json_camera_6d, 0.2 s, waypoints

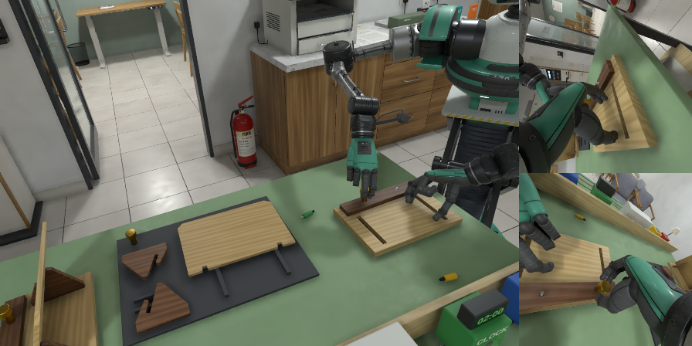R 287 43 964, 7 84 54, -15 55 -82, 29, tips 15 25 124, 24 69 125, 6 69 126, -10 39 63, -21 39 58. L 433 90 944, -45 85 25, 53 49 -70, 67, tips 13 -7 124, 22 -89 125, 7 -89 125, -10 -40 65, -21 -39 59. Base. Camera 665, -8 -83 -55
{"right": {"position": [0.287, 0.043, 0.964], "rotation": [0.985, 0.025, -0.168, -0.154, 0.549, -0.822], "gripper": 0.029, "thumb": [0.015, 0.025, 0.124], "index": [0.024, 0.069, 0.125], "middle": [0.006, 0.069, 0.126], "ring": [-0.010, 0.039, 0.063], "little": [-0.021, 0.039, 0.058]}, "left": {"position": [0.433, 0.090, 0.944], "rotation": [0.715, 0.184, 0.674, 0.530, 0.486, -0.695], "gripper": 0.067, "thumb": [0.013, -0.007, 0.124], "index": [0.022, -0.089, 0.125], "middle": [0.007, -0.089, 0.125], "ring": [-0.010, -0.040, 0.065], "little": [-0.021, -0.039, 0.059]}, "base": [0.000, 0.000, 0.000]}

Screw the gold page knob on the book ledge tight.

{"right": {"position": [0.284, 0.044, 0.963], "rotation": [0.975, -0.179, 0.132, 0.207, 0.514, -0.832], "gripper": 0.029, "thumb": [0.015, 0.025, 0.124], "index": [0.024, 0.068, 0.125], "middle": [0.006, 0.069, 0.125], "ring": [-0.010, 0.040, 0.065], "little": [-0.021, 0.039, 0.059]}, "left": {"position": [0.435, 0.097, 0.946], "rotation": [0.723, 0.179, 0.667, 0.531, 0.474, -0.702], "gripper": 0.068, "thumb": [0.015, -0.006, 0.124], "index": [0.023, -0.088, 0.126], "middle": [0.007, -0.089, 0.125], "ring": [-0.010, -0.040, 0.065], "little": [-0.021, -0.040, 0.058]}, "base": [0.000, 0.000, 0.000]}
